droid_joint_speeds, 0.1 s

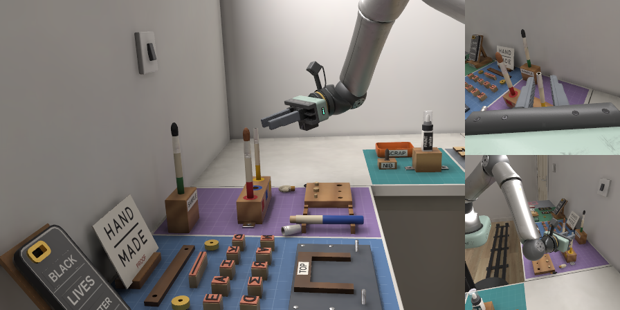R joints 38 54 -22 91 -82 -92 39, 568 -333 173, 82 55 -19, 56 -83 -1, 25. Torso joints 518. Base. Camera 442 718 374, 20 -95 -25, -98 -19 -7

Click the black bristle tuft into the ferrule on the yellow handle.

[-0.30, -0.59, -0.19, 0.85, 0.50, 0.94, 0.04, 0.77, 0.000, 0.000, 0.000, 0.00]
